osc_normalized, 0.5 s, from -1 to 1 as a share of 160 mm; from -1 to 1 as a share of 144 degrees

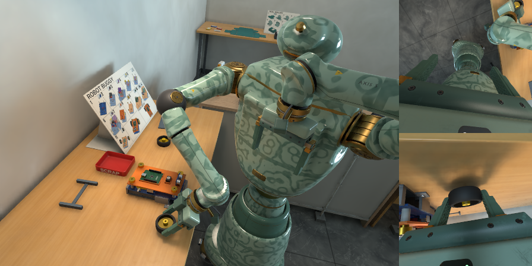R 515 -94 33, 52 -43 -74, 64 77 0, 63. L 333 103 349, 0 0 -100, 0 -100 0, 110. Base. Camera 817 278 728, -61 -55 -57, -71 70 9

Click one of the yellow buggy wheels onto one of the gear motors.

[0.175, -0.311, 0.112, 0.178, 0.127, -0.176, 0.03, 0.000, 0.000, 0.000, 0.000, 0.000, 0.000, -1.00, 0.000, 0.000, 0.000]
